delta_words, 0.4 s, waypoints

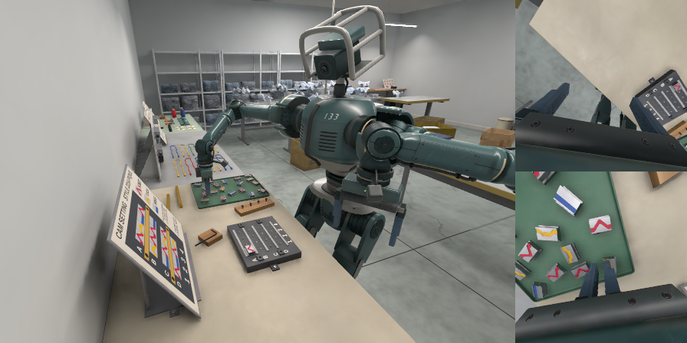R -228 521 1036, 0 100 -1, 24 -1 -97, 12. L 237 341 481, 0 100 0, -82 0 57, 110. Base. Camera 574, 0 38 92, 100 0 0

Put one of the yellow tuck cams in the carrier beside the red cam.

R down 9 open 19 L right 0 B500500500
